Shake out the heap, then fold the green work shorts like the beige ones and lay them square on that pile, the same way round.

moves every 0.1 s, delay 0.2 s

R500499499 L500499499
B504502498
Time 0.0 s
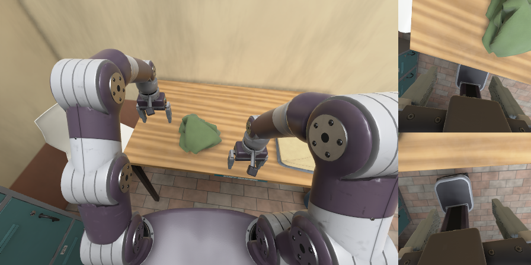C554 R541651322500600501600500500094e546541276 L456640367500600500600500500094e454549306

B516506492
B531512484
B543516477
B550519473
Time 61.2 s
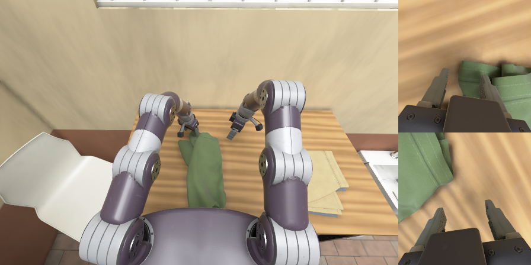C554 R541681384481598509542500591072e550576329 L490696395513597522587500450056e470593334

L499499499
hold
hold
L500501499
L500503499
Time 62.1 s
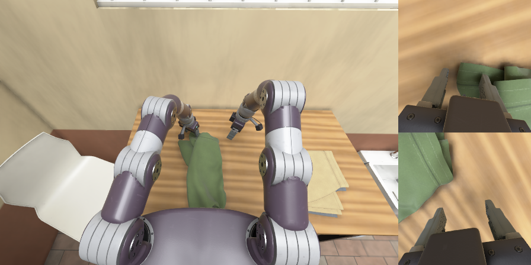C554 R541681384481598509542500591072e550576329 L490699395513597522587500450057e470595334

L500504499
L500505499
L500505499
L500499499
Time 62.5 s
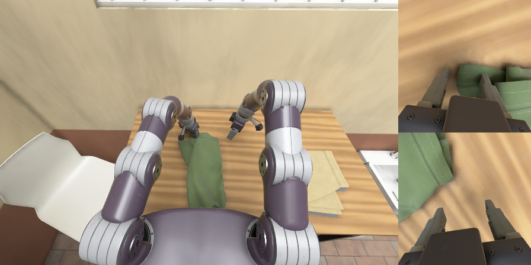C554 R541681384481598509542500591072e550576329 L490701395513597522587500450056e470597335

hold
hold
hold
hold
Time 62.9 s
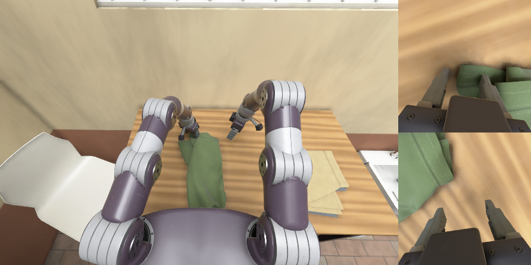C554 R541681384481598509542500591072e550576329 L490701395513597522587499450056e470596334

hold
L499500499500500500491
hold
hold
hold
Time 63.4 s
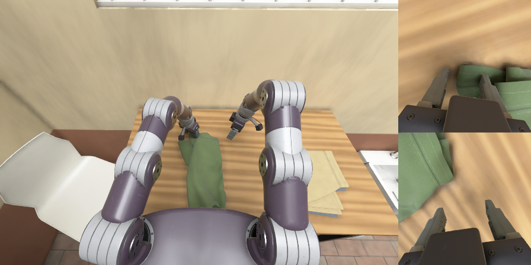C554 R541681384481598509542500591072e550576329 L490701395513597522587499450047e470596335

L499501499501500501490
hold
L500500499500500500490
L499501499500500500500
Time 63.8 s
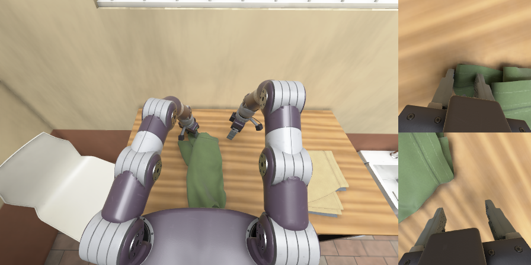C554 R541681384481598509542500591072e550576329 L490701395513597522587500450038e470596335

L499501500500500500491
hold
L499501499501500500497
hold
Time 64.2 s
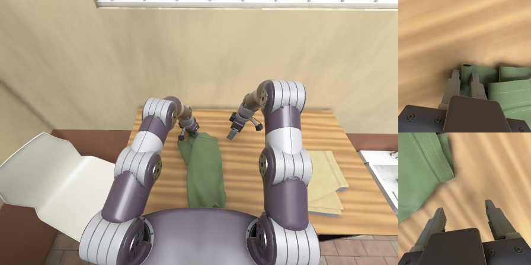C554 R541681384481598509542500591072e550576329 L490701395513597522587500450019e470597335

L499501499500500500493
hold
L499501499500500501497
hold
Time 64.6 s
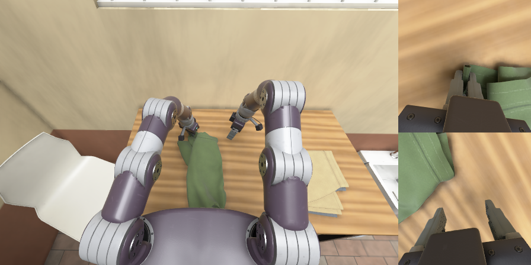C554 R541681384481598509542500591072e550576329 L490701395513597522587500450011e470597335

L499502499500500500495
L499502499500500500495
L499501499
hold
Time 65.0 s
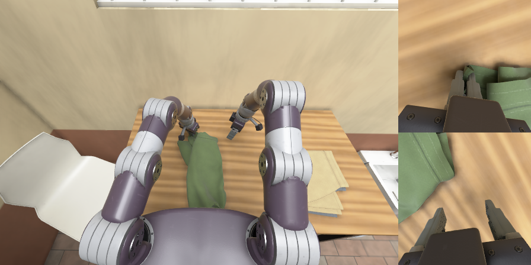C554 R541681384481598509542500591072e550576329 L490701395513597522587500450009e470597335

hold
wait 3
L495494498500499500500
L491486497500497500500
L487478496500495500500
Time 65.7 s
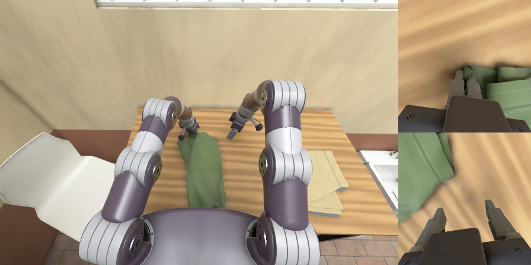C554 R541681384481598509542500591072e550576329 L490701395513597522587500450009e470596335

L483473495500493500500
L476475494500491500500
L470480494500490500500
L465486494500490500500
